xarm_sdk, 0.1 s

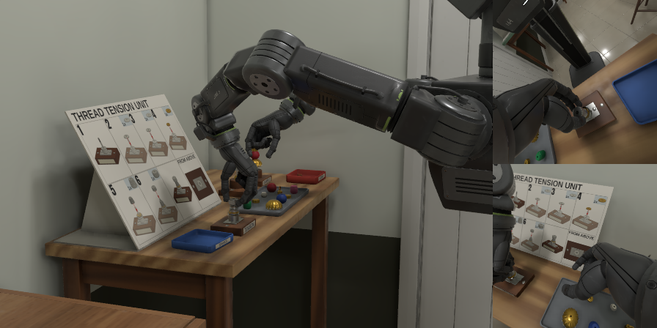R 587 -39 137, -12 54 -84, 98 21 0, 20, tips 13 17 104, 12 62 105, 5 37 62, -8 34 56, -18 33 50. L 544 134 67, 24 9 -97, 91 33 26, 15, tips 13 -25 104, 20 -53 105, 5 -53 105, -9 -36 47, -18 -35 43. Base. Camera -281 1354 409, 54 -83 -18, -84 -54 0
right.set_servo_cartesian([587.4, -38.7, 137.5, 180.0, -33.3, 102.4])
right.set_gripper_position(208)
right.move_thumb(12.9, 17.1, 104.3)
right.move_index(12.4, 62.1, 105.4)
right.move_middle(5.0, 36.6, 61.8)
right.move_ring(-8.2, 34.0, 55.6)
right.move_little(-17.9, 33.0, 49.8)
left.set_servo_cartesian([543.6, 133.8, 67.2, 165.1, 0.2, 110.2])
left.set_gripper_position(163)
left.move_thumb(12.9, -24.6, 104.3)
left.move_index(20.1, -52.5, 105.4)
left.move_middle(5.2, -52.7, 105.3)
left.move_ring(-9.0, -35.9, 47.3)
left.move_little(-18.4, -34.8, 42.7)
base.move(0.0, 0.0, 0.0)

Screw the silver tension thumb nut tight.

right.set_servo_cartesian([587.5, -38.8, 137.3, 180.0, -33.3, 102.4])
right.set_gripper_position(203)
right.move_thumb(12.7, 17.1, 104.3)
right.move_index(12.2, 61.9, 105.4)
right.move_middle(4.9, 36.2, 61.8)
right.move_ring(-8.2, 34.0, 55.7)
right.move_little(-17.9, 33.2, 50.1)
left.set_servo_cartesian([543.8, 132.9, 66.6, 165.1, 0.1, 122.7])
left.set_gripper_position(181)
left.move_thumb(13.0, -23.9, 104.1)
left.move_index(20.2, -54.0, 105.4)
left.move_middle(5.7, -54.2, 105.2)
left.move_ring(-9.2, -36.1, 47.2)
left.move_little(-18.1, -34.8, 42.7)
base.move(0.0, -0.1, 0.0)
